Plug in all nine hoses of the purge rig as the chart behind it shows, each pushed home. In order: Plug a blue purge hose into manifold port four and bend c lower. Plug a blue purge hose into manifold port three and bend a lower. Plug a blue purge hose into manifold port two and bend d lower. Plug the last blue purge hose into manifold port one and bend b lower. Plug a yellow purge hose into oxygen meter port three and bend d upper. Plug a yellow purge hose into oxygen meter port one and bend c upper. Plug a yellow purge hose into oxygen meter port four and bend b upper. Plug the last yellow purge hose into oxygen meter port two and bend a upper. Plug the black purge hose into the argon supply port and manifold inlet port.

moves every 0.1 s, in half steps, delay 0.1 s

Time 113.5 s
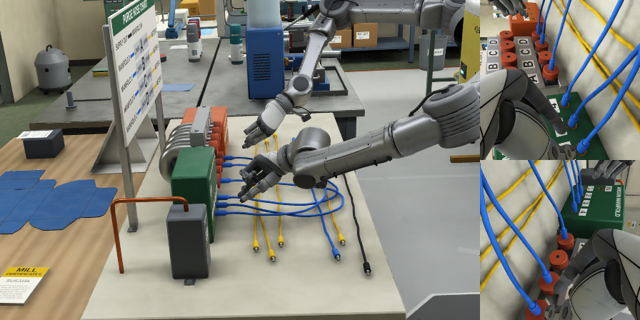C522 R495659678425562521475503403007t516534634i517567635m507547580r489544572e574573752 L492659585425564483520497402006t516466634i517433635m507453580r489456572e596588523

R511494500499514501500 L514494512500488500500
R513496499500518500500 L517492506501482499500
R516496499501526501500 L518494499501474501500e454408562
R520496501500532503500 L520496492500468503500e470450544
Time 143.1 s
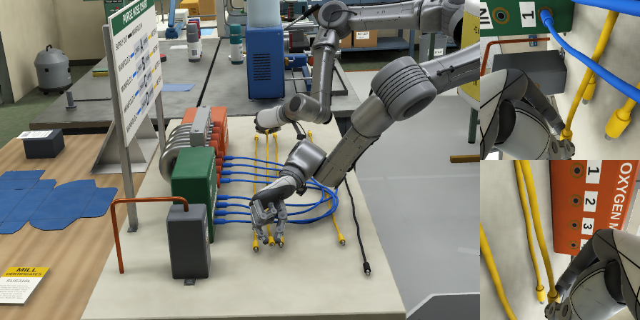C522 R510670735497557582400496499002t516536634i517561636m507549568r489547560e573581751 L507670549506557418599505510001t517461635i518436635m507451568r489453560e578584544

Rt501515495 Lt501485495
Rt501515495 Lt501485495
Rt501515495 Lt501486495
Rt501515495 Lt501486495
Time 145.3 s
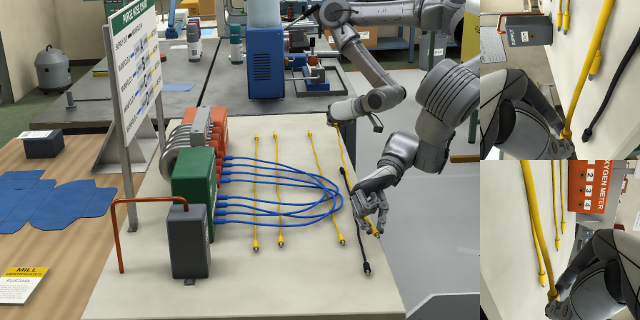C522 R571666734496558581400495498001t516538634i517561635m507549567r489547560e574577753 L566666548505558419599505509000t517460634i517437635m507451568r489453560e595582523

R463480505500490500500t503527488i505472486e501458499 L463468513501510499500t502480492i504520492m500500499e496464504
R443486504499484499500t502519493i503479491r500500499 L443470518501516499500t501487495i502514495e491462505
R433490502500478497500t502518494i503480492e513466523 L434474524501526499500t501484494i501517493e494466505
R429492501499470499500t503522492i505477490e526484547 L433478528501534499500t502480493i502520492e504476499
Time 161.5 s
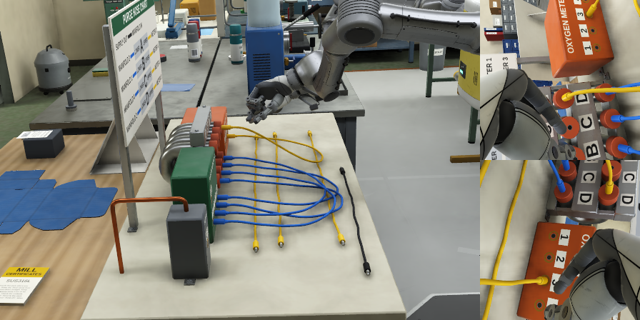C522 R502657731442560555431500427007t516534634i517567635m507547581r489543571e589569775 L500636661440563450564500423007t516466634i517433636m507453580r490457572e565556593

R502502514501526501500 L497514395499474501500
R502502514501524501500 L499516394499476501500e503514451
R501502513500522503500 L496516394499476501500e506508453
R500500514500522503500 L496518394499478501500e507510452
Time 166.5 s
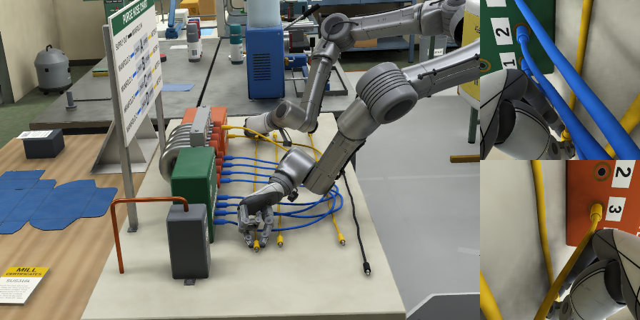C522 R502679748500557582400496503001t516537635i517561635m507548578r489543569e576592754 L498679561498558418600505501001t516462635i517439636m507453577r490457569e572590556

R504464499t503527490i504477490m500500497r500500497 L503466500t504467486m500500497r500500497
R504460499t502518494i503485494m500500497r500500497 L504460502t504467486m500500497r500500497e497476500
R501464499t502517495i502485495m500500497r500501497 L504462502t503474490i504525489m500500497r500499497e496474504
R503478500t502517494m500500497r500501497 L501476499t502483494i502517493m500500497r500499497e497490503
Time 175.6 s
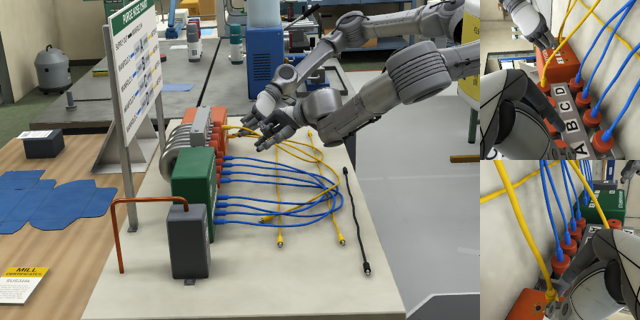C522 R490660707423564507495504400001t516537635i517561635m507549568r489547560e593594777 L504644625420560492511502401011t515468634i516429636m507453580r489456571e584576535

Rt496517494 L506558428
Rt496517494 L506554442503496503500e536562471
Rt496517494 L504548458e529560484
Rt496517494 L504538472500498503500e521548491
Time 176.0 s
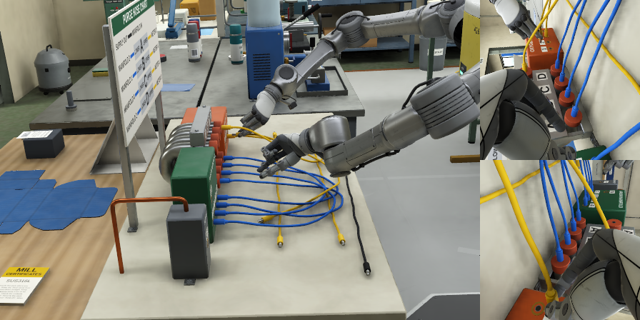C522 R490660707423564507495504400001t516537635i517561635m507549568r489547560e593594777 L505658608419558491514504401010t516468634i516429636m507453580r489456572e596593524

Rt496517494 L503526483e513534496
Rt496517494 Le504522502
Rt496517494
Rt496517494 L501496501
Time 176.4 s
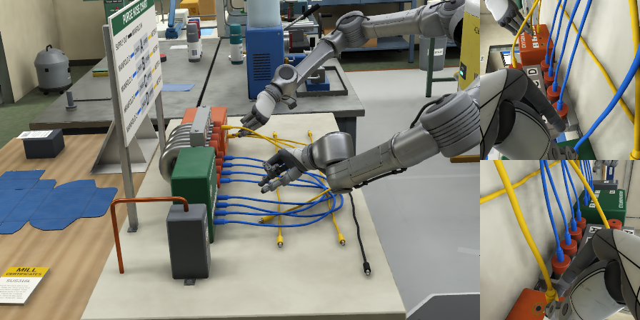C522 R490660707423564507495504400001t516537635i517561635m507549568r489547560e593594777 L505662605419557490515504401010t516468634i516429636m507453580r489456572e598597523

Rt496517494
Rt496517494
Rt496517494
Rt496517494 L501498501
Rt496517494 L500498503
Rt496517494
Rt496517494
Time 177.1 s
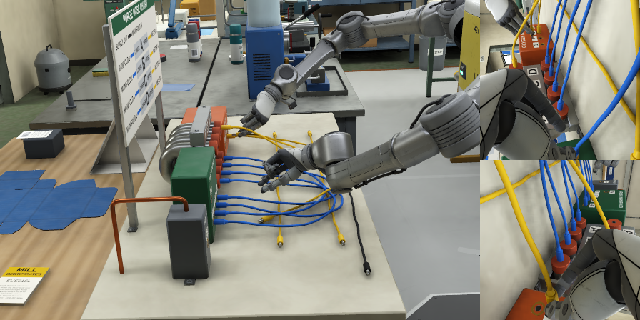C522 R490661707423564507495504400001t516537635i517561635m507549568r489547560e593594777 L505662605419557490515504401010t516468634i516429636m507453580r489456572e598598523

Rt496517494
Rt496517494
R505488509500504500500t496517494
R508478517500512500500t496517494
R511468526500520500500t496518494i503483494
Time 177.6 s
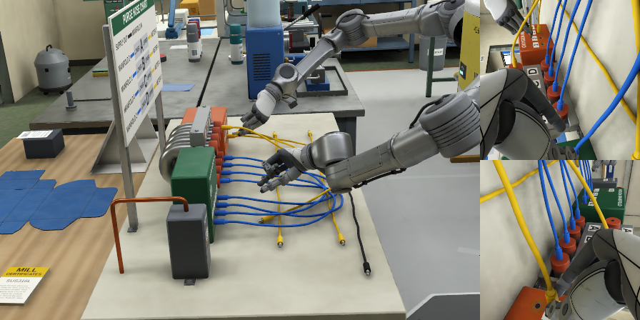C522 R490659709423564509492504400001t516537634i517561635m507549568r489547560e593593778 L505662606419557490515504401010t516468634i516429636m507453580r489456572e598598523

R513462534497524500500t496522493i504480492
R513458546497530500500t496525491i504477490
R511460555499536501500t497528489i504474488
R508462561500538503500t498530487i502472486
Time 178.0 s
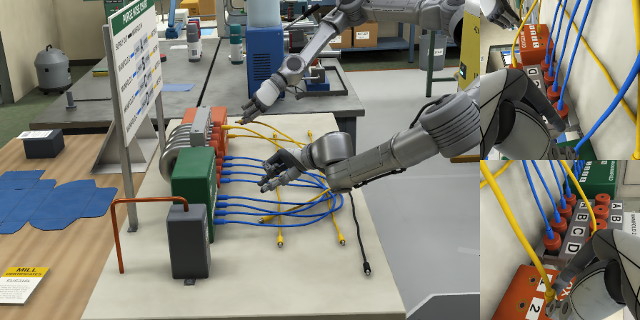C522 R493650720427563525469502405001t516538635i520561636m507549568r489547560e593570779 L505662605419557490515504401010t516468634i516429636m507453580r489456572e598598523

R508466564501538501500t498533486i503469484 L503498500
R507472565501538501500t498532486
R505476567500538503500t498532486i506469484
R508478570500538503500t498532486e508482503
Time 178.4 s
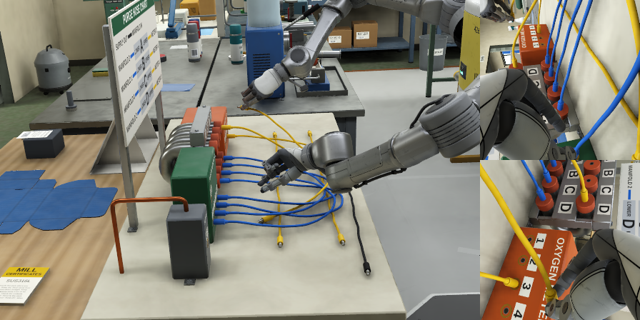C522 R494644735436563545443500418000t517539635i518561636m507549567r489547560e594558778 L505662605419557490515504401010t516468634i516429636m507453580r489456572e598598523

R511482570500538503500t497532486e514502515
R514486570500538503500t497532485e515516519
R515490571501538501500t497532485i506468483e512516516
R516494573501538501500t497532485e507506507
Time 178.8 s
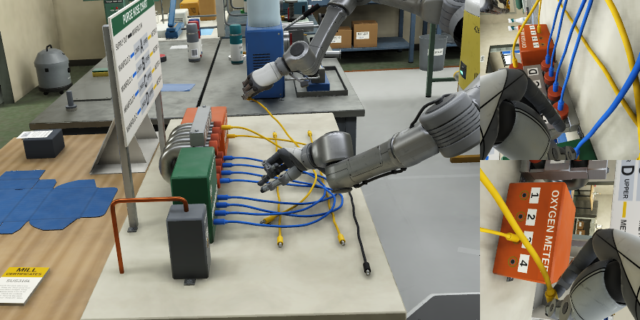C522 R497641749448562559424499435000t517539634i517561636m507549567r489547560e598558781 L505662606419557490515504401010t516468634i516429636m507453580r489456572e598597523

R519496576500538503500t497532486e503502503
R522500576500536503500t497532486e508508509
R526504580500536503500t497532486e515520516
R534508583500536503500t497532486
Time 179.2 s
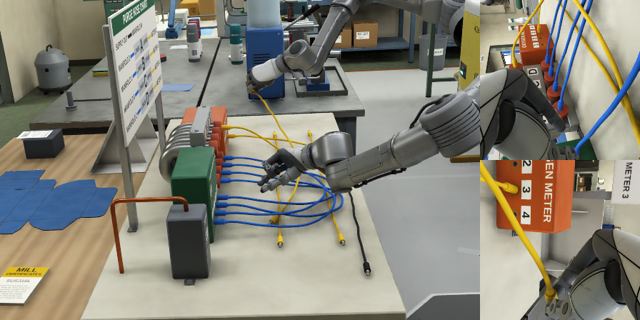C522 R502641769468562572408497462000t517539634i518561636m507549568r489547560e602560786 L505663605419557490515504401010t516468634i516429636m507453580r489456572e597598523

R539510582501536501500t496532486
R536510570501530501500t496532486
R532512558501524501500t496532486
R530510549500520500500t495527489i504474487
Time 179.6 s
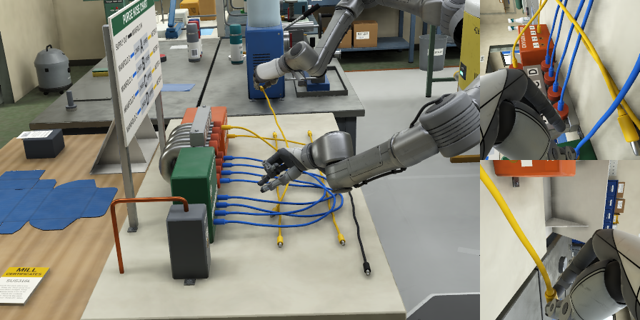C522 R510644784483562577402496482000t517539634i518561636m507549568r489547560e605562788 L505662606419557490515504401010t516468634i516429636m507453580r489456572e597598523

R527508540500516500500t494518494i502482493m500500499r500500499
R522508529501512501500t495516495i502485494e503500503
R516504520501508501500t495517494
R510500510t496517494m500500501
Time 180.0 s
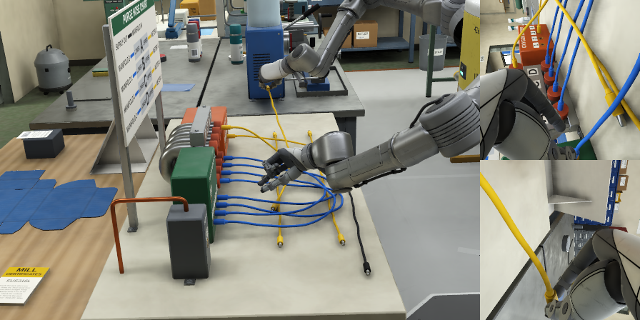C522 R515646793491562578400495493001t516537635i517561635m507549567r489547560e608563790 L505662606419557490515504401010t516468634i516429636m507453580r489456572e597598523

Rt495517494
Rt495517494
Rt495517494r500500501
Rt495517494
Rt495517494 L503496503500494500500
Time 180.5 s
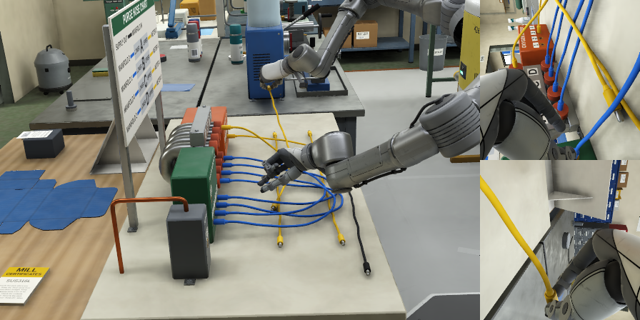C522 R516646794492561579400496494001t516538635i518561636m507549568r489547560e608563791 L505662606419557490515504401010t516468634i516429636m507453580r489456572e597598523

Rt495517494 L504496504500488500500
Rt495517494 L507496507500482500500
Rt495517494 L507496510500476500500
Rt495517494 L508496512500468500500
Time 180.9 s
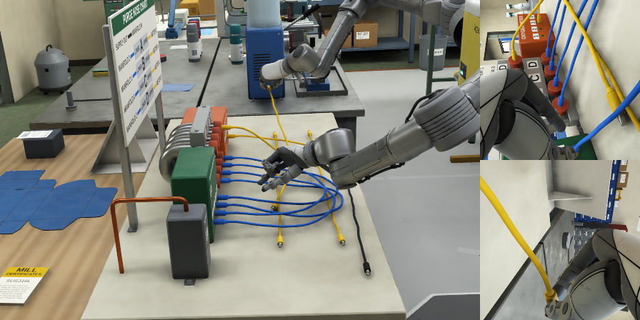C522 R516646793492561579400496494001t516538635i518561636m507549568r489547560e608563791 L506662607420557482525505403010t516468634i516429636m507453580r489456572e595595525

Rt495517494 L510498513500464500500e464498537
Rt495517494 L510498513500462500500e463508543
Rt495517494 L510500513499462501500e463516548
Rt495517494 L510502513499462501500e465520550
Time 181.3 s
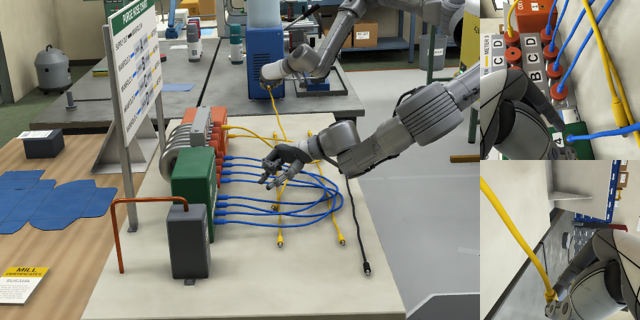C522 R516646794492561579400496493001t516538635i518561636m507549568r489547560e608563791 L507662608428558461550505414010t516468634i516429636m507453580r489456572e588595532

Rt495517494 L510502513500462500500
Rt495517494 L508502514500462500500
Rt495517494 L507504513500462500500
Rt495517494 L507506513499462501500
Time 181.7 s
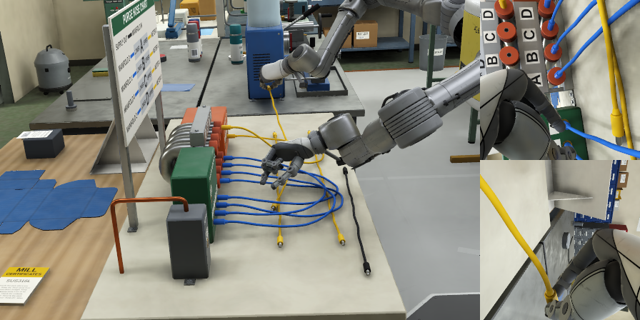C522 R516646794492561579400496493001t516538635i518561636m507549568r489547560e608563791 L509663611442558443572505431010t516468634i516429636m507453580r489456572e581600542

Rt495517494 L507508513499462501500
Rt495517494 L507508510500464500500e479528559
Rt495517494 L505508509500470500500
Rt495517494 L504504507500478500500
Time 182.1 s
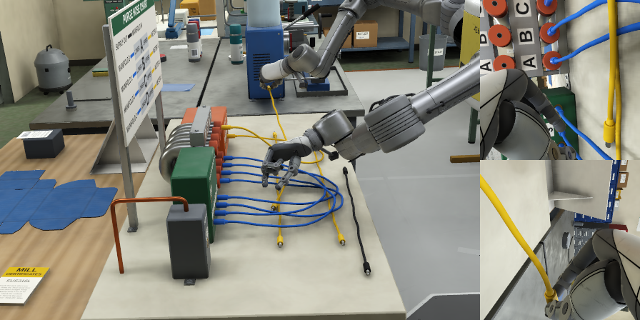C522 R516646794492561579400496493001t516538635i518561636m507549568r489547560e608563791 L511665613459558429588504453010t516468634i516429636m507453580r489456572e577607554

Rt495517494 L504504504500484500500
Rt495517494 L503502500499490501500
Rt495517494
Rt495517494 L501498499501500501500
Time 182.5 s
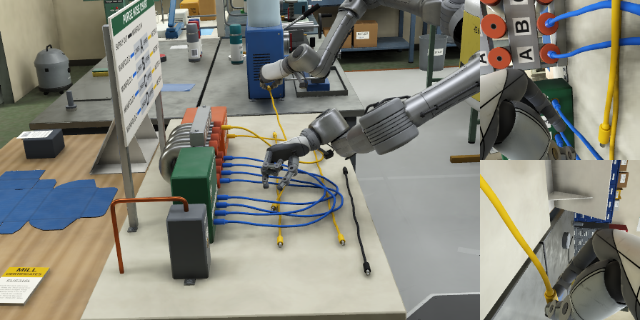C522 R516646794492561579400496493001t516538635i518561636m507549568r489547560e608563791 L512666613467557425593504463010t516468634i516429636m507453580r489456572e575610561

Rt495517494
Rt495517494
Rt495517494 L503506500
Rt495517494 L504516504
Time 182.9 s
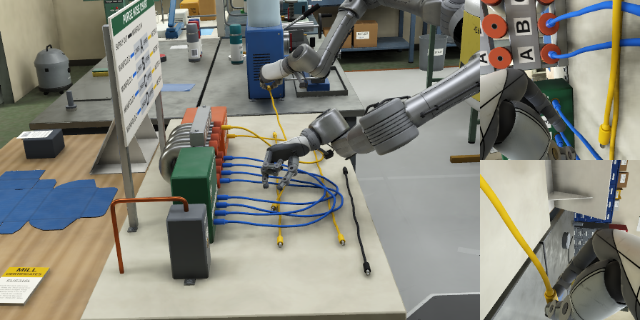C522 R516646794492561579400496493001t516538635i518561636m507549568r489547560e608563791 L511666613467557425593505462010t516468634i516429636m507453580r489456572e575610560

Rt495517494 L504530504
Rt495517494 L501540501
Rt495517494 L502538496
Rt495517494 L500528494e501508507
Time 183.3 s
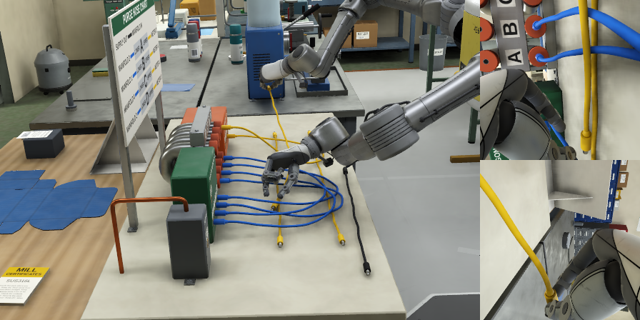C522 R516646794492561579400496493001t516538635i518561636m507549568r489547560e608563791 L512674614467557425593505463010t516468634i516429636m507453580r489456572e576615563

Rt495517494 L500520492
Rt495517494 L497514491
Rt495517494 L487508495
Rt495517494 L477502502
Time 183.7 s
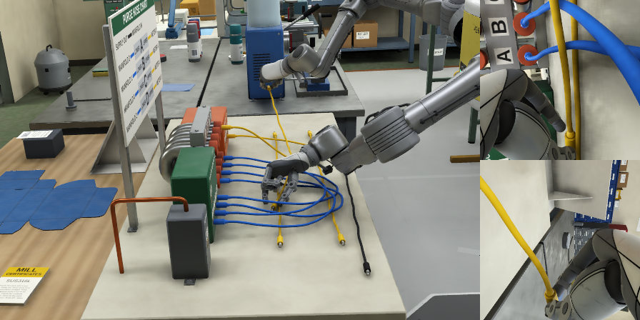C522 R516646794492561579400496493001t516538635i518561636m507549568r489547560e608563791 L511678613467557425593505462010t516468634i516429636m507453580r489456572e576616563

Rt495517494 L482502504
Rt495517494 L494504500t500499500i500501500
Rt495517494 L501506499t500498500
Rt495517494 L503508497i500503500
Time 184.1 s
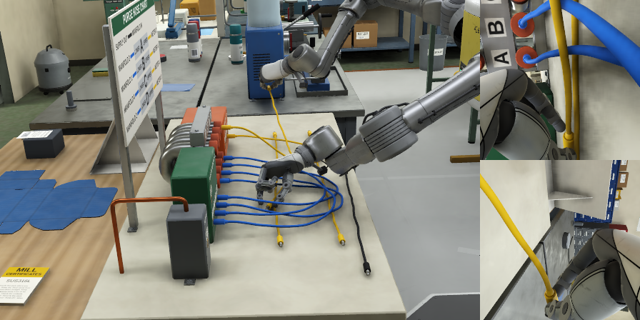C522 R516646794492561579400496493001t516538635i518561636m507549568r489547560e608563791 L507678614467557425593505463012t515469635i516430636m507453580r489456572e576616565

Rt495517494 L502508496t501494500i501506500
Rt495517494 L500508494t501494500i501507500
Rt495517494 Lt501493500i501507500
Rt495517494 Lt500497499i500508499
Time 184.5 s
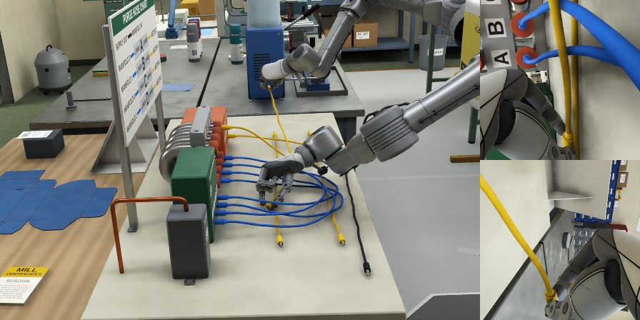C522 R516646794492561579400495494001t516538635i518561636m507549568r489547560e608563791 L508678614467557425593504462008t515469635i517436636m507453580r489456572e576616565

Rt495517494 Li500508499
Rt495517494 Li501507499
Rt495517494 Lt501493499i501503499
Rt495517494 Lt502481495i503514494m500500498r500500498
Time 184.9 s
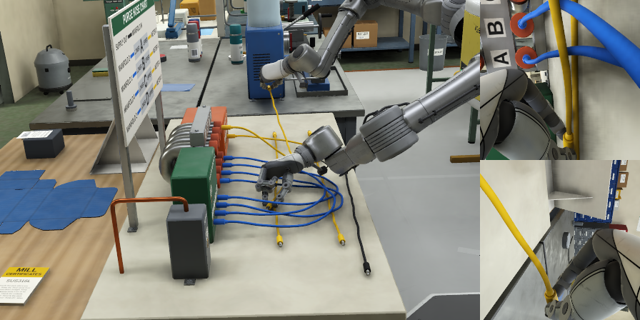C522 R516646794492561579400496493001t516538635i518561636m507549568r489547560e608563791 L507678614467557425593504462006t515470635i518443636m507453580r489456572e576616565

Rt495517494 L503504497t504469490i505524488m500500496r500500497
Rt495517494 L504500502t504464486i505529484r500500497
Rt495517494 L507494513t504465486m500500497r500500497
Rt495517494 L511488523t504466486m500500497r500500497
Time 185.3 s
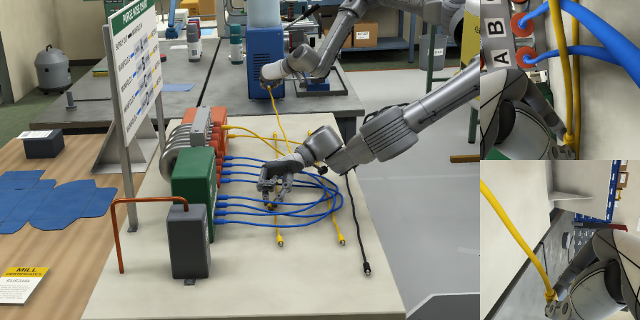C522 R516646793492561579400496493001t516538635i518561636m507549568r489547560e608563791 L508678615467557425593504462002t516467635i518444635m507453576r489456568e576616566

Rt495517494 L513480523t504466486m500500497r500500497
Rt495517494 L511470517t504466486m500500497r500500497
Rt495517494 L508464509t504466486m500500497r500499497e490482507
Rt495517494 L504462504t504466486m500500497r500499497e490478504
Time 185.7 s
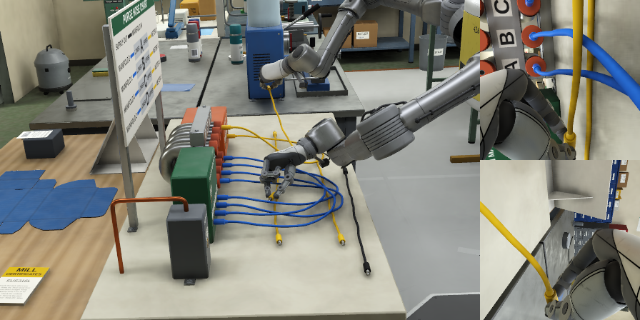C522 R516646794492561579400496493001t516538635i518561636m507549568r489547560e608563791 L510672619466557425592505462002t516466635i518444635m507453572r489456564e574614567

Rt495517494 L503472500t504466486m500500497r500499497
Rt495517494 Lt504466486m500499497
Rt495517494 Lt504466486r500499498
Rt495517494 Lt504466486
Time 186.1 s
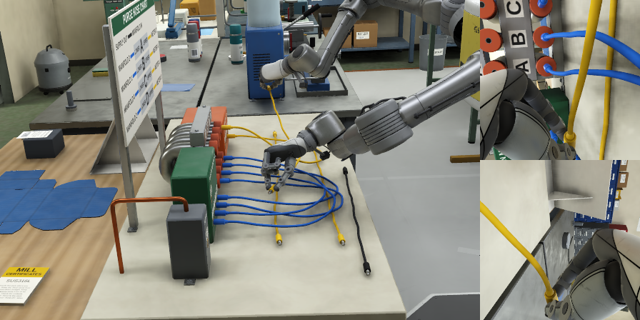C522 R516646794492561579400496493001t516538635i518561636m507549568r489547560e608563791 L510669620467557425593505462002t516466635i518444635m507452568r489455561e574612567

Rt495517494 Lt504466486r500498499
Rt495517494 Lt504466486
Rt495517494 Lt504466486
Rt495517494 L503500497t504466486
Rt495517494 Lt504466486
Rt495517494 Lt504466486
Rt495517494 Lt504466486
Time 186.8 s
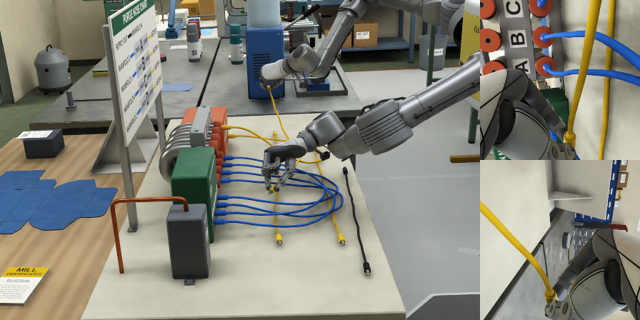C522 R516646794492561579400496493001t516538635i518561636m507549568r489547560e608563791 L510669620467557425593505462002t516466635i518444635m507452568r489453560e574613567

Rt495517494 Lt504466486
R506502500t495517494 L506498497500498500500t504466486
R510510505500502500500t495517494 L511500497500494500500t504466486
R517520509t495517494 L520500501500490500500t504466486
R525532512503504500500t495517494 L527502502500486500500t504466486
R529540516t495517494 L534504501500482500500t504466486
